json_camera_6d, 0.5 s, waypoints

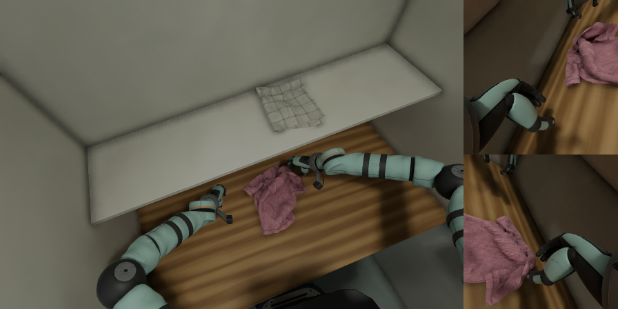R 249 63 959, 7 48 87, -76 -54 36, 31, tips 12 17 105, 18 61 105, 3 61 105. L -38 168 934, 11 46 88, -17 88 -44, 32, tips 13 -17 104, 18 -61 105, 3 -62 105. Base. Camera 1003, -11 -51 -85
{"right": {"position": [0.249, 0.063, 0.959], "rotation": [-0.644, 0.690, -0.331, -0.762, -0.541, 0.355], "gripper": 0.031, "thumb": [0.012, 0.017, 0.105], "index": [0.018, 0.061, 0.105], "middle": [0.003, 0.061, 0.105]}, "left": {"position": [-0.038, 0.168, 0.934], "rotation": [0.979, 0.095, -0.178, -0.166, 0.881, -0.444], "gripper": 0.032, "thumb": [0.013, -0.017, 0.104], "index": [0.018, -0.061, 0.105], "middle": [0.003, -0.062, 0.105]}, "base": [0.000, 0.000, 0.000]}

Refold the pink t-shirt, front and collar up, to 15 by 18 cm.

{"right": {"position": [0.292, 0.129, 1.003], "rotation": [-0.891, 0.408, -0.198, -0.452, -0.758, 0.471], "gripper": 0.034, "thumb": [0.012, 0.016, 0.105], "index": [0.018, 0.062, 0.105], "middle": [0.003, 0.062, 0.105]}, "left": {"position": [0.065, 0.137, 1.035], "rotation": [0.861, 0.475, -0.179, -0.507, 0.788, -0.349], "gripper": 0.034, "thumb": [0.013, -0.016, 0.104], "index": [0.018, -0.062, 0.105], "middle": [0.004, -0.063, 0.105]}, "base": [0.000, 0.000, 0.000]}
